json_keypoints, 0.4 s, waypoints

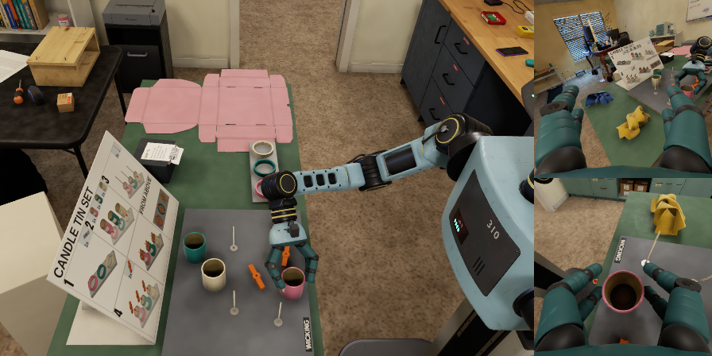R 438 -50 75, -16 77 -62, 98 21 0, 53, tips 19 -35 131, 19 34 131, -19 35 131, -19 -35 131. L 381 309 286, 82 -55 -16, -58 -78 -24, 112, tips 19 66 131, 19 -66 131, -19 -66 131, -19 66 131. Base. Camera 557 478 920, -5 -71 -70, -100 3 5
{"right": {"points": [458.0, -141.9, 149.2, 402.6, -57.3, 74.9, 474.1, -42.2, 74.9], "thumb": [18.6, -34.8, 130.9], "index": [18.6, 34.5, 131.3], "middle": [-18.6, 35.3, 131.4], "ring": [-18.6, -35.1, 131.4]}, "left": {"points": [282.8, 375.0, 305.0, 343.0, 257.3, 269.7, 418.8, 360.0, 301.9], "thumb": [18.6, 66.1, 131.0], "index": [18.6, -66.1, 131.0], "middle": [-18.6, -66.1, 131.0], "ring": [-18.6, 66.2, 131.0]}, "base": [0.0, 0.0, 0.000]}

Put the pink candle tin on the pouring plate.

{"right": {"points": [457.3, -142.8, 155.6, 405.0, -57.5, 81.3, 470.4, -43.7, 81.3], "thumb": [18.6, -32.6, 130.9], "index": [18.6, 30.7, 130.3], "middle": [-18.6, 31.4, 130.4], "ring": [-18.6, -31.1, 130.4]}, "left": {"points": [282.8, 374.8, 305.0, 343.0, 257.1, 269.8, 418.8, 359.8, 302.1]}, "base": [-0.1, 0.0, 0.000]}
